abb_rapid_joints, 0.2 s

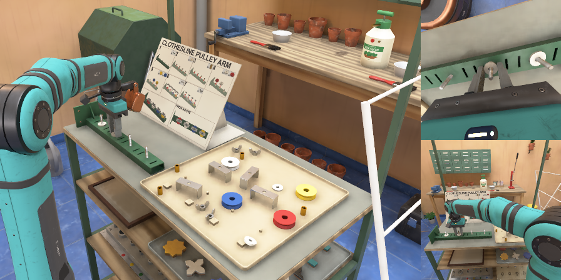R joints -49 -2 107 0 76 45, 436 425 38, 0 0 -100, -7 100 0, 29. Camera -21 -685 667, 53 69 -49, 80 -61 2
MoveAbsJ [-48.6,-2.2,106.6,0.0,75.5,44.5], vmax, fine, tool0;
g_MoveTo 28.5;

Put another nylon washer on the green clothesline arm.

MoveAbsJ [-48.6,-2.1,106.5,0.0,75.6,44.6], vmax, fine, tool0;
g_MoveTo 43.5;
